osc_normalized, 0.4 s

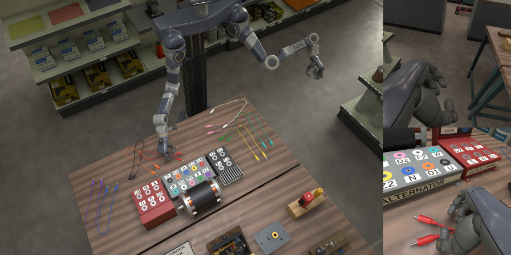R 462 -459 29, 35 29 -89, 64 -77 0, 14, tips 17 26 107, 17 66 108, 6 43 74, -10 40 66, -21 39 59. L 500 501 205, 29 -62 -73, -91 -42 0, 12, tips 17 -28 106, 18 -65 107, 6 -43 74, -10 -40 65, -21 -39 59. Base. Camera 1266 -661 1587, -50 21 -84, 47 88 -5

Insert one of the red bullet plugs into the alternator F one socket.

[0.188, 0.166, -0.009, 0.001, 0.002, 0.043, 0.93, 0.002, 0.034, -0.015, 0.005, -0.028, -0.011, 0.005, -0.001, -0.011, 0.000, 0.000, -0.009, -0.001, 0.000, -0.007, 0.000, 0.000, 0.000, 0.000, 0.000, 0.000, 0.70, 0.000, 0.000, 0.000, 0.000, 0.000, 0.000, 0.000, 0.000, 0.000, 0.000, 0.000, 0.000, 0.000, 0.000, 0.000, 0.000, 0.000, 0.000]
